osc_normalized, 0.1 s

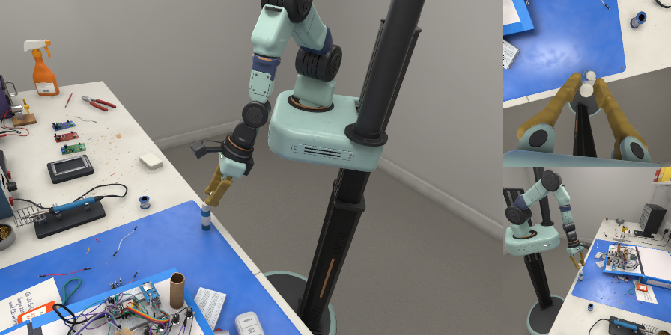R 250 231 111, 36 12 -92, 31 -95 0, 20. Camera 98 774 581, 10 -82 -57, -98 -17 7

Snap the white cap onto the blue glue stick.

[0.030, -0.001, -0.003, 0.000, 0.000, 0.000, 1.00]
